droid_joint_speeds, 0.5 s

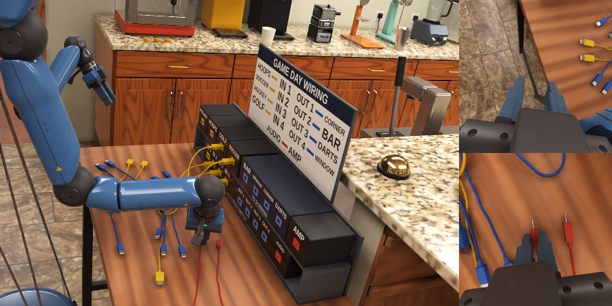R joints 16 12 87 23 -97 -82, 523 -255 826, 13 36 -92, 94 -35 0, 11. L joints 57 2 118 40 -112 -65, 383 440 956, 52 -29 -81, -46 -89 2, 34. Torso joints 702. Base. Camera 76 -1300 1662, 38 81 -44, 92 -36 14

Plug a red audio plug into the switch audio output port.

[0.07, 0.04, 0.56, 0.05, -0.31, 0.39, 1.00, 0.00, 0.00, 0.00, 0.00, 0.00, 0.00, 0.64, 0.000, 0.000, 0.000, 0.000]
